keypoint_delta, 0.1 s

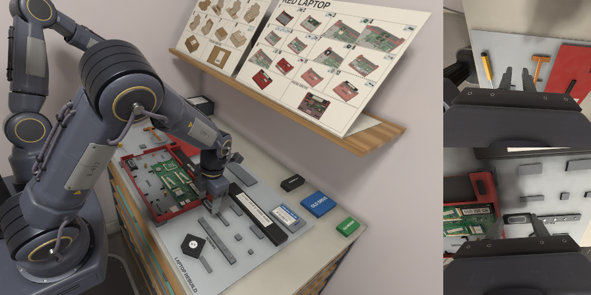R 14 555 524, 0 100 1, 60 1 -80, 59. L -345 516 975, 0 100 0, 81 0 59, 22. Base. Camera 620, 5 55 83, 100 -10 0

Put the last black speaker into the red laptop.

R465480502504501495497501504 L500500500 B500500500
